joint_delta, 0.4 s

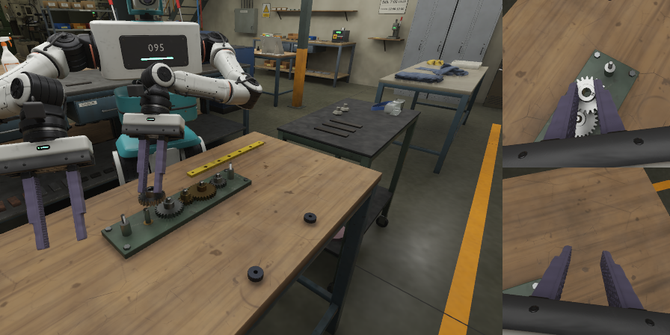R joints 63 46 -55 92 -133 78 44, 651 -302 113, 59 -6 -80, -10 -99 0, 44. L joints 69 -1 -70 84 -139 82 45, 547 -138 104, 50 -29 -82, -51 -86 0, 23. Torso joints 378. Base. Camera 1112 -204 443, -76 44 -48, 49 87 2

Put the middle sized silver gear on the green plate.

R499501500500501499500500 L499489497483496492500477 B500500500
